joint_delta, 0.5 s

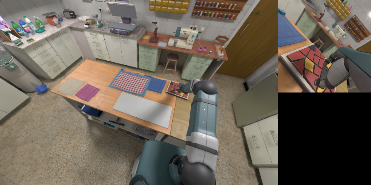R joints 0 68 77 -11 -3, 767 16 89, 16 -4 -99, 99 5 16, 28, tips 15 17 125, 15 77 126, 7 43 74. Torso joints 851. Base. Head 19 53. Camera 11 198 914, 57 20 -80, 33 -94 0

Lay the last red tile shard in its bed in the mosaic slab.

R519406456689480512t500492500i500508500m500500500 B500500500
